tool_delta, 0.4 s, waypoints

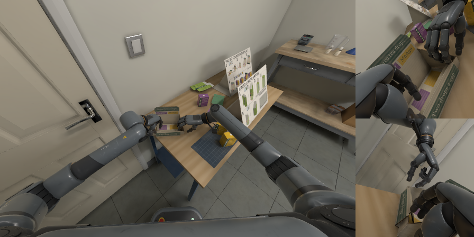R 40 594 439, -44 90 3, -89 -44 6, 45, tips 16 16 124, 26 78 125, 6 77 124, -15 78 121. L -120 561 422, 7 99 8, -47 10 -87, 14, tips 16 -23 124, 25 -63 124, 6 -44 71, -13 -41 62. Base. Camera 639, 0 75 67, 100 0 0

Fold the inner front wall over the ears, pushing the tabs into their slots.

R502491516505499499486t500500500i499484498m500500500r500500500 L456524496514505542501t501499500i500497501m500500503r500501504 B500500500
